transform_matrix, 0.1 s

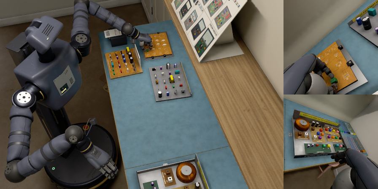R 544 -277 225, 0 0 -100, 100 0 0, 96, tips 15 -12 123, 21 106 124, 4 106 125, -13 107 122, -28 104 102. L 239 639 32, 6 5 -100, -77 -64 -8, 6, tips 14 -32 123, 16 -61 126, 6 -45 63, -10 -43 56, -22 -42 50. Base. Camera 1069 -729 1486, -35 53 -77, 87 50 -6
right matrix: 0.000 1.000 -0.001 0.544 1.000 0.000 0.000 -0.277 0.000 -0.001 -1.000 0.225; gripper: 0.096; thumb: 0.015 -0.012 0.123; index: 0.021 0.106 0.124; middle: 0.004 0.106 0.125; ring: -0.013 0.107 0.122; little: -0.028 0.104 0.102
left matrix: 0.639 -0.767 0.058 0.239 -0.769 -0.638 0.049 0.639 -0.001 -0.076 -0.997 0.032; gripper: 0.006; thumb: 0.014 -0.032 0.123; index: 0.016 -0.061 0.126; middle: 0.006 -0.045 0.063; ring: -0.010 -0.043 0.056; little: -0.022 -0.042 0.050
base: 0.000 0.000 0.000

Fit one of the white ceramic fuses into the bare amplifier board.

right matrix: 0.000 1.000 0.000 0.544 1.000 0.000 0.000 -0.277 0.000 0.000 -1.000 0.224
left matrix: 0.639 -0.767 0.058 0.238 -0.769 -0.637 0.050 0.639 -0.002 -0.076 -0.997 0.056; index: 0.015 -0.061 0.126; middle: 0.006 -0.043 0.067; ring: -0.010 -0.042 0.059; little: -0.022 -0.041 0.053
